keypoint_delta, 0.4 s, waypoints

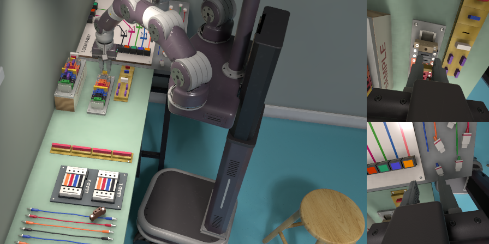R 21 1257 1709, 0 100 0, 100 0 -6, 37. L -187 1284 1505, 0 100 0, 100 0 -7, 19. Base. Camera 1378, 8 72 69, 99 -11 0

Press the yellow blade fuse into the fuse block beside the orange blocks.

R501500500500500501500500500 L494502497490500499510500497 B500500500
